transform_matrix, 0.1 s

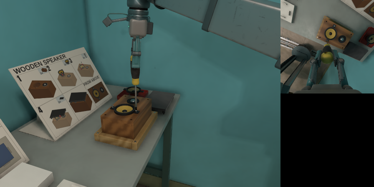R 702 -329 291, 7 3 -100, 47 -88 0, 32. Base. Camera 438 286 466, 34 -85 -40, -93 -37 -1
matrix: 0.880 0.469 0.074 0.702 0.468 -0.883 0.035 -0.329 0.082 0.004 -0.997 0.291; gripper: 0.032
base: 0.000 0.000 0.000

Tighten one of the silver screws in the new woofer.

matrix: 0.984 -0.158 0.080 0.702 -0.157 -0.987 -0.017 -0.328 0.082 0.004 -0.997 0.288; gripper: 0.001
